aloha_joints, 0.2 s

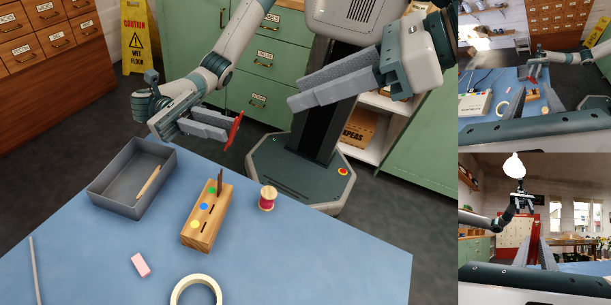R joints 39 9 -11 70 -64 75 -69, 714 -18 240, 8 96 27, 99 -4 -14, 24. L joints 71 33 -39 92 96 -85 153, 684 96 352, 14 -75 -65, -98 -19 0, 46. Torso joints 654. Camera 1049 198 587, -59 -37 -72, -56 82 5
[1.234, 0.580, -0.688, 1.606, 1.684, -1.479, 2.673, 0.36, 0.675, 0.154, -0.187, 1.213, -1.111, 1.307, -1.202, 0.19, 0.654]

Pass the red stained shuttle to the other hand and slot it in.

[1.245, 0.550, -0.713, 1.588, 1.665, -1.486, 2.676, 0.36, 0.743, 0.077, -0.181, 1.041, -1.017, 1.468, -1.351, 0.00, 0.654]
